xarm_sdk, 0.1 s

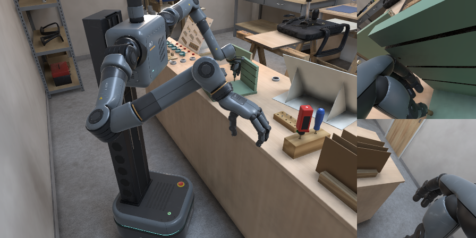R 558 -422 338, 12 -3 -99, 96 -26 13, 67, tips 17 5 124, 27 88 125, 6 88 124, -16 89 121. L 407 627 57, 0 0 -100, -22 -97 0, 18, tips 17 -29 124, 25 -64 125, 6 -64 125, -13 -40 67. Base. Camera 583 -1092 814, -28 80 -54, 95 29 -6
right.set_servo_cartesian([558.3, -422.3, 337.7, 172.8, -0.2, 74.5])
right.set_gripper_position(589)
right.move_thumb(16.6, 5.0, 123.6)
right.move_index(27.3, 87.9, 124.5)
right.move_middle(5.6, 88.3, 124.4)
right.move_ring(-16.3, 88.5, 121.1)
left.set_servo_cartesian([406.5, 627.0, 57.0, -179.8, 0.0, -12.9])
left.set_gripper_position(162)
left.move_thumb(17.0, -29.4, 123.7)
left.move_index(25.1, -64.2, 124.6)
left.move_middle(5.6, -64.2, 124.7)
left.move_ring(-13.1, -40.3, 66.6)
base.move(0.0, 0.0, 0.0)

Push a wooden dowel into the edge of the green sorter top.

right.set_servo_cartesian([558.5, -422.3, 337.4, 172.8, -0.1, 74.5])
left.set_servo_cartesian([406.6, 627.0, 53.3, -179.8, 0.0, -12.9])
left.set_gripper_position(157)
left.move_thumb(17.1, -29.0, 123.5)
left.move_index(25.1, -64.0, 124.6)
left.move_middle(5.6, -64.4, 124.6)
left.move_ring(-13.3, -40.4, 66.5)
